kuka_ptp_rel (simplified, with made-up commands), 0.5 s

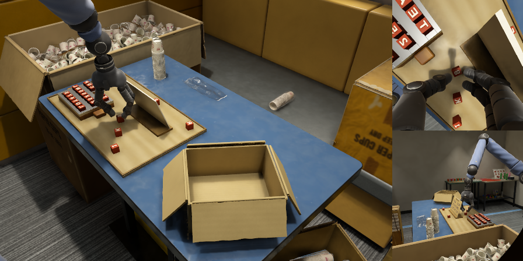R joints -5 133 -29 122 -39 16 -158, 484 -688 811, 7 -6 -100, 17 -98 7, 23, tips 0 -24 177, 15 22 178, -15 22 178. Torso joints 484. Base. Camera -432 -1117 1492, 77 13 -62, 16 -99 0

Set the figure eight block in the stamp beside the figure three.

PTP_REL {A1 -1.04, A2 -0.98, A3 0.25, A4 -0.01, A5 0.21, A6 -1.11, A7 -0.11}
